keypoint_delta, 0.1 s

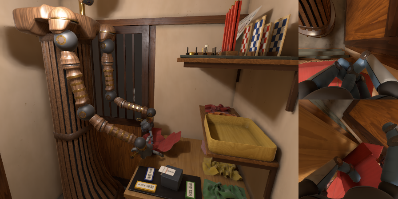R -2 777 1154, 18 73 66, 19 -69 70, 94, tips 0 27 120, 129 0 168, 0 140 160, -127 0 169. L -35 748 1447, -23 92 33, -54 -40 74, 121, tips 0 -2 94, -16 -3 86, 3 -142 159, 24 1 133. Base. Camera 1624, 0 26 96, 100 -2 0

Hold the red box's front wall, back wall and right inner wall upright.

R500513505511480539503464509t500505496i500500500m499500500r497500498 L501507495491484514493506505t500513571i528501441m499503502r504499492 B500500500
